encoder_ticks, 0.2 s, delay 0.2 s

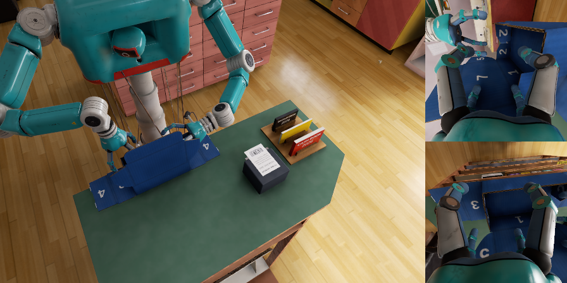R joints 51 49 -56 117 67 -87 27, 400 -170 105, 10 14 -98, 70 70 17, 114, tips 0 -64 124, 64 0 124, 0 64 124, -64 0 124. L joints 28 26 -41 90 105 -44 -28, 431 -8 103, 8 -97 -23, -69 11 -71, 94, tips 0 54 123, 54 0 123, 0 -54 123, -54 0 124. Torso joints 560. Base. Camera 1003 -132 918, -53 26 -81, 43 90 1
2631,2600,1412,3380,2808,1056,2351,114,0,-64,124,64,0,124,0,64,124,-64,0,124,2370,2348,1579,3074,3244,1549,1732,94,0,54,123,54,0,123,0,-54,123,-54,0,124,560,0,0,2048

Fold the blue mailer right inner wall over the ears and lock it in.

2450,2800,1553,3469,2822,1294,2292,88,0,-54,123,47,0,123,0,46,123,-47,0,123,2363,2338,1580,3052,3255,1539,1717,97,0,58,122,54,0,123,0,-54,123,-70,0,120,560,0,0,2048
